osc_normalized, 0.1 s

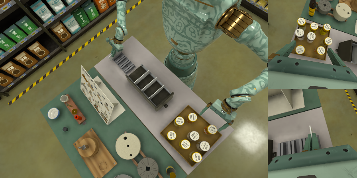R 470 -320 69, 64 0 -76, 0 -100 0, 3. L 359 488 236, 60 4 -80, 8 -100 1, 110. Base. Camera 656 395 1173, -11 -33 -94, -76 64 -13

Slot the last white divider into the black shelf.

[-0.014, 0.007, 0.113, 0.000, 0.000, 0.000, 1.00, 0.000, 0.000, 0.000, 0.000, 0.000, 0.000, -1.00, 0.000, 0.000, 0.000]
